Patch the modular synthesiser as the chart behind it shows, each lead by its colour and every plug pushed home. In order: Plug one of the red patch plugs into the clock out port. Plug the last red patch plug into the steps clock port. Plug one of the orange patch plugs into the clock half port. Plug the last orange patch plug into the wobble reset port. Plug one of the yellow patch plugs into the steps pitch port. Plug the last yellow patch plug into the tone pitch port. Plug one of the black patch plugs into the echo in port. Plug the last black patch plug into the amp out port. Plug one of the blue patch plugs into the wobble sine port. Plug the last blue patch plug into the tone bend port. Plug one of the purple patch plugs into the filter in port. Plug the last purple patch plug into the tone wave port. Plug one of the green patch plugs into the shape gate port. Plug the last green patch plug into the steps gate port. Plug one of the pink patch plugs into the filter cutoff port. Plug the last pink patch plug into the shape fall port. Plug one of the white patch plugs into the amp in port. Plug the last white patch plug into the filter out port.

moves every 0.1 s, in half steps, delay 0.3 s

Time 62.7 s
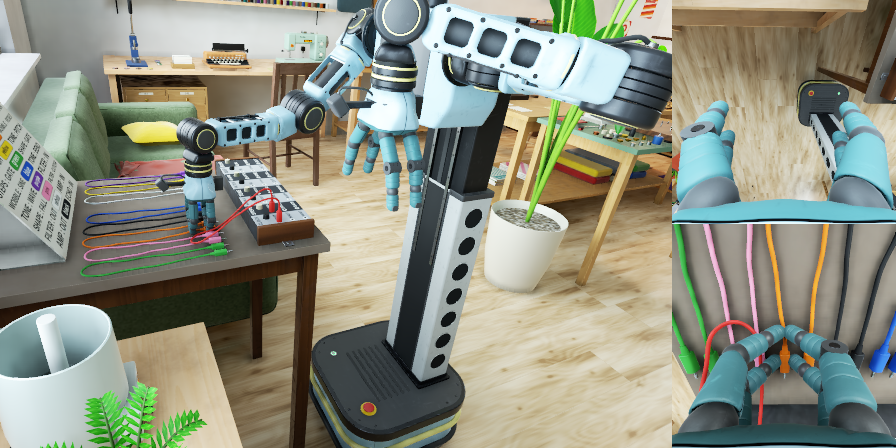C527 R429627483497600499457500590000t519494632i519507632m481512631r481490631e483568539 L521557401500600500456500590112t519566631i519434631m481434631r481566631e595517396

R503456503
hold
hold
hold
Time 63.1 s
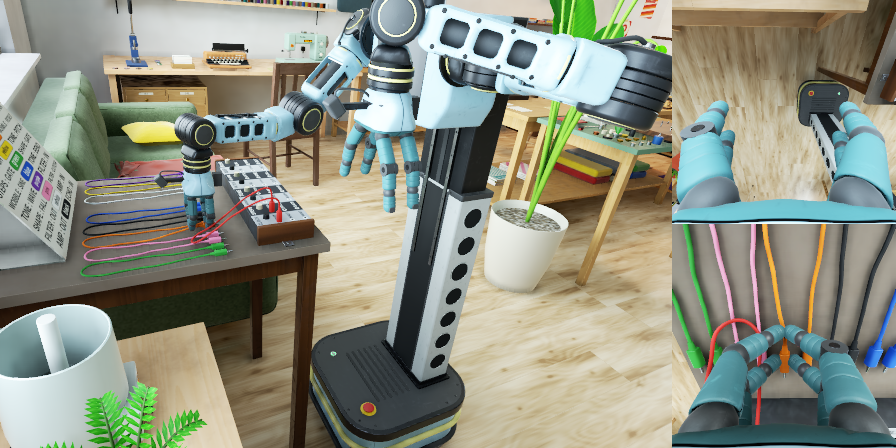C527 R429623483498600499457500590000t519494632i519507632m481511631r481490631e483568540 L520558400500600500456500590112t519566631i519434631m481434631r481566631e595517396

hold
hold
Re509502487
Re516502482
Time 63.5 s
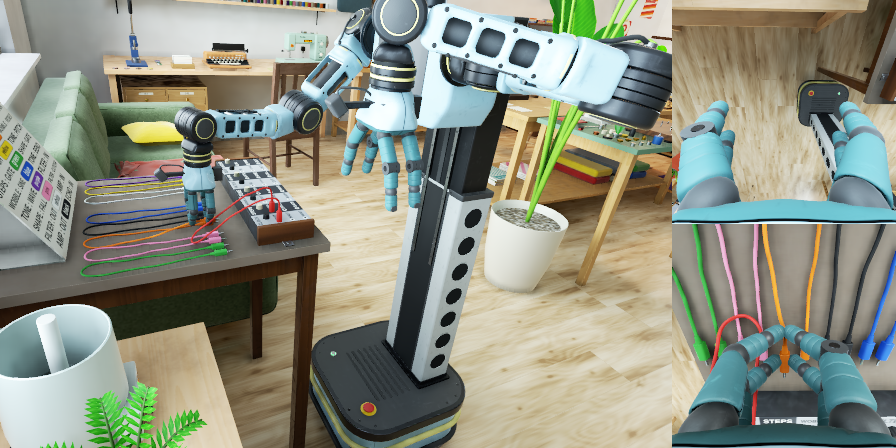C527 R429621483498600499457500590000t519494632i519507632m481511631r481490631e482568540 L520558400500600500456500590112t519566631i519434631m481434631r481566631e595517396

R503482503499500501500
R503460503497500503500
R507438504482498511500
R514424508465496520500
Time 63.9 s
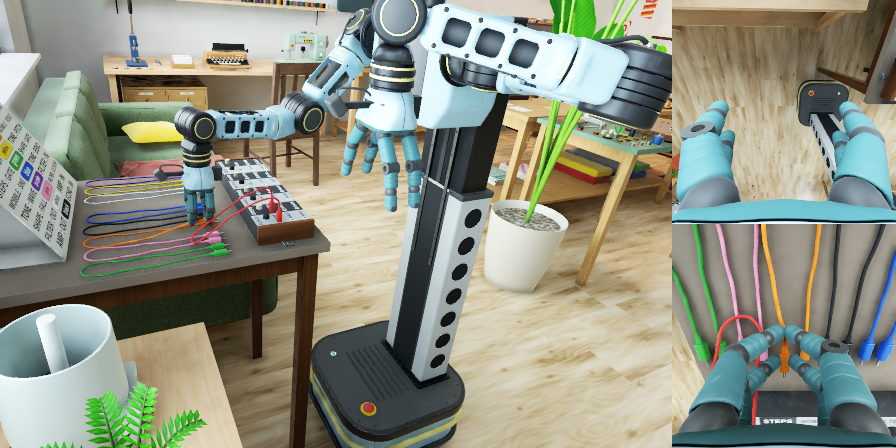C527 R429621483498600499457501590000t519494632i519507632m481511631r481490631e484568539 L520558400500600500456500590112t519566631i519434631m481434631r481566631e595517396

R526424513449494526500
R533428514440492529500e569566578
R537436516437488529500
R537444513437482529500
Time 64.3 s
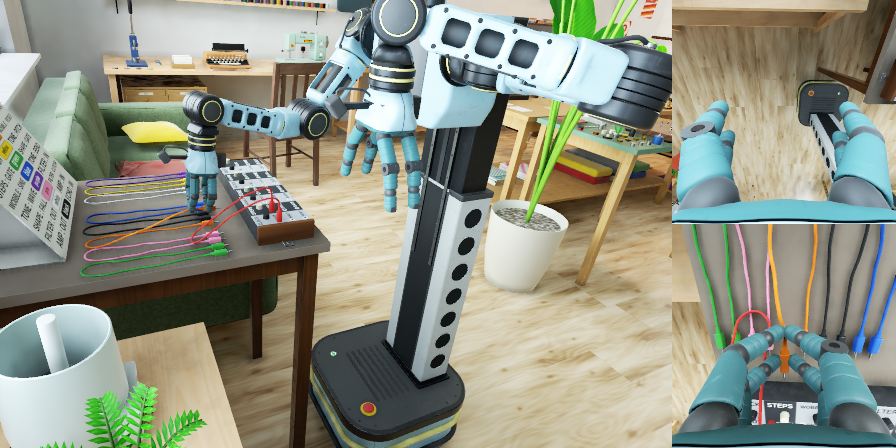C527 R430611483491599487455508589000t519494632i519507632m481511631r481490631e487572542 L520558400500600500456500590112t519566631i519434631m481434631r481566631e595517396

R539450514439478531500
R543454513439476531500
R547458514440474535500
R554462512442472539500
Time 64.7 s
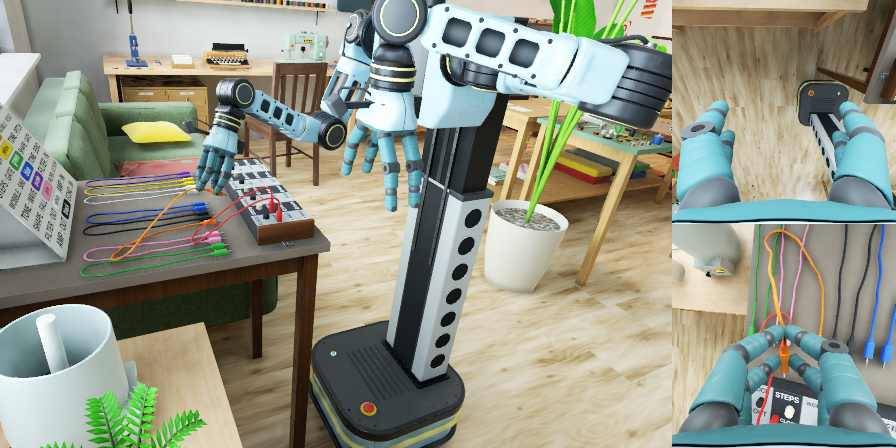C527 R436600484478585453446530579000t519494632i519507632m481511631r481490631e500583555 L520558400500600500456500590112t519566631i519434631m481434631r481566631e595517396

R561468513446472546500
R573472513448474553500
R581478513454482561500
R591484511460494567500
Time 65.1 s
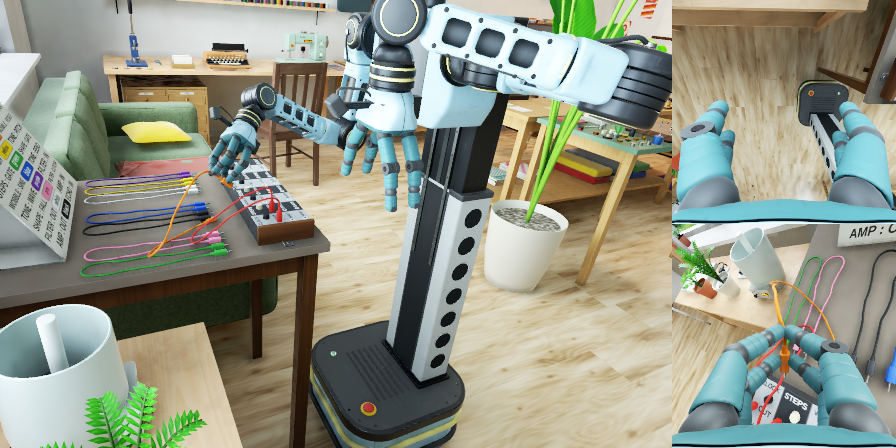C527 R444592485473559424428540557000t519494632i519507632m481511631r481490631e515587567 L520558400500600500456500590112t519566631i519434631m481434631r481566631e595517396

R597490511467512568500
R598496509474528566500
R594502508479544555500
R591504505485554543500
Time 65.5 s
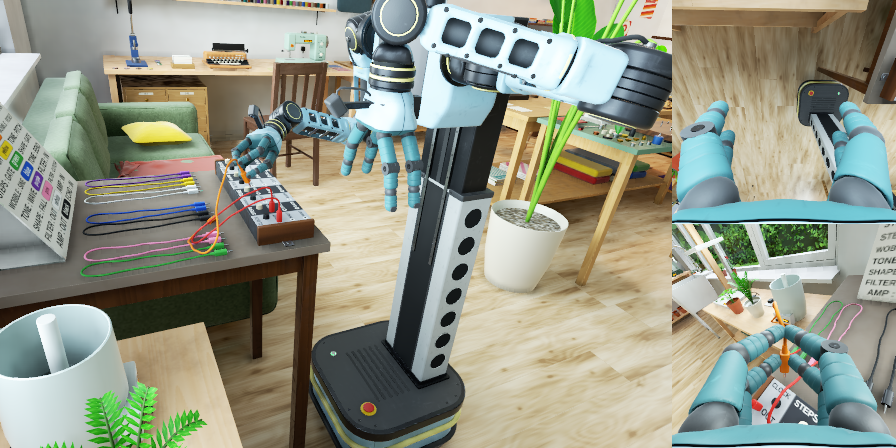C527 R457588486465528410412523541000t519494632i519507632m481511631r481490631e532585582 L520558400500600500456500590112t519566631i519434631m481434631r481566631e595517396

R589512504491562527500
R589518501495566514500
R578538499499566504500e581470433
R564564496499564501500e551488422
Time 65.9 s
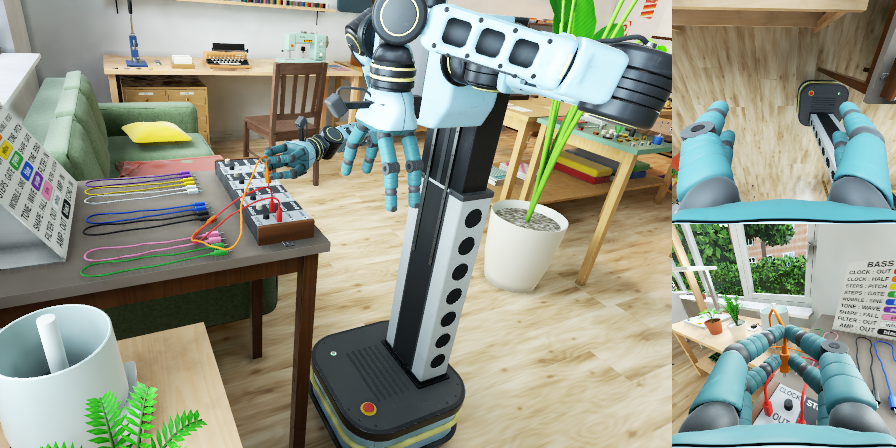C527 R472588487439503421421502561000t519494632i519507632m481511631r481490631e549577592 L520558400500600500456500590112t519566631i519434631m481434631r481566631e595517396

R542578498500548500500e516506433
R524576501500528500500
R509554503
R502530504
